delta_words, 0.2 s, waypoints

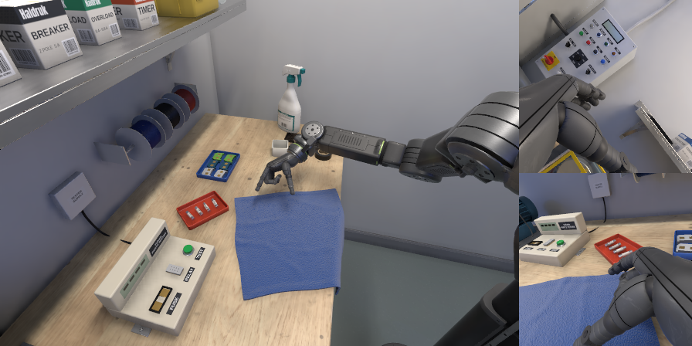R 34 528 568, -13 60 -79, -99 1 17, 61, tips 13 -11 103, 13 89 104, 5 36 63, -8 34 55, -18 33 50. L 57 195 -204, -55 -17 82, 82 7 57, 81, tips 13 10 103, 18 -89 104, 3 -89 105, -11 -90 102, -24 -88 86. Camera 1501, -1 63 77, 100 2 0

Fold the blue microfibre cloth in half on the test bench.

R right 117 down 14 away 93 tipaway 8 cw 9 tipright 3 open 1t500500500i500500500m501500500r500500500l500500500 L right 0 tipaway 0
